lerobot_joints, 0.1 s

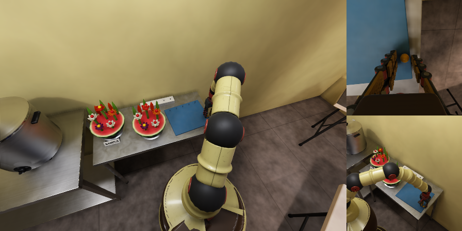R joints 52 40 31 73 0 35 -33, 430 -514 42, 0 0 -100, -33 -94 0, 34. Torso joints 299. Camera 36 139 983, 47 -36 -81, -60 -80 0
{"j1.pos": 52.3, "j2.pos": 40.2, "j3.pos": 30.9, "j4.pos": 73.2, "j5.pos": 0.5, "j6.pos": 35.2, "j7.pos": -33.2, "grip.pos": 26, "t1.pos": 299.3}

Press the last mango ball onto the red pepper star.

{"j1.pos": 52.3, "j2.pos": 40.6, "j3.pos": 31.0, "j4.pos": 73.0, "j5.pos": 0.5, "j6.pos": 34.8, "j7.pos": -33.2, "grip.pos": 26, "t1.pos": 299.4}
